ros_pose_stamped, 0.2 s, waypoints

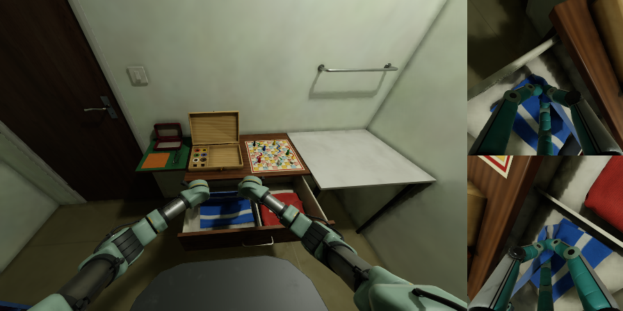R 629 -111 150, 56 0 -83, -83 -1 -56, 0, tips 0 -3 147, 6 4 149, -11 8 148. L 628 126 150, 56 12 -82, 83 -7 55, 2, tips 0 4 147, 7 -9 147, -10 -6 146. Base. Head -5 40. Camera 111 -7 848, 76 -7 -65, -9 -100 0
right_pose: {position: {x: 0.6288, y: -0.1111, z: 0.1504}, orientation: {x: -0.679, y: 0.673, z: -0.206, w: 0.208}}
right_gripper: {position: 0.0000}
right_thumb: {thumb_x: 0.0000, thumb_y: -0.0033, thumb_z: 0.1465}
right_index: {index_x: 0.0060, index_y: 0.0035, index_z: 0.1489}
right_middle: {middle_x: -0.0110, middle_y: 0.0081, middle_z: 0.1480}
left_pose: {position: {x: 0.6283, y: 0.1258, z: 0.1503}, orientation: {x: 0.685, y: 0.664, z: 0.254, w: 0.158}}
left_gripper: {position: 0.0017}
left_thumb: {thumb_x: 0.0000, thumb_y: 0.0035, thumb_z: 0.1466}
left_index: {index_x: 0.0073, index_y: -0.0085, index_z: 0.1469}
left_middle: {middle_x: -0.0098, middle_y: -0.0064, middle_z: 0.1464}
base: {forward: 0.0000, left: 0.0000, turn_left: 0.000}
head: {pan: -0.086, tilt: 0.700}

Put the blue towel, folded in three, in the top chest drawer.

right_pose: {position: {x: 0.6284, y: -0.1118, z: 0.1483}, orientation: {x: -0.679, y: 0.673, z: -0.206, w: 0.208}}
right_gripper: {position: 0.0551}
right_thumb: {thumb_x: 0.0000, thumb_y: 0.0292, thumb_z: 0.1199}
right_index: {index_x: -0.0365, index_y: -0.0210, index_z: 0.1011}
right_middle: {middle_x: 0.0301, middle_y: -0.0173, middle_z: 0.1067}
left_pose: {position: {x: 0.6277, y: 0.1272, z: 0.1477}, orientation: {x: 0.685, y: 0.664, z: 0.255, w: 0.155}}
left_gripper: {position: 0.0485}
left_thumb: {thumb_x: 0.0000, thumb_y: -0.0298, thumb_z: 0.1199}
left_index: {index_x: -0.0303, index_y: 0.0175, index_z: 0.1064}
left_middle: {middle_x: 0.0282, middle_y: 0.0156, middle_z: 0.1085}
base: {forward: 0.0000, left: 0.0001, turn_left: 0.000}
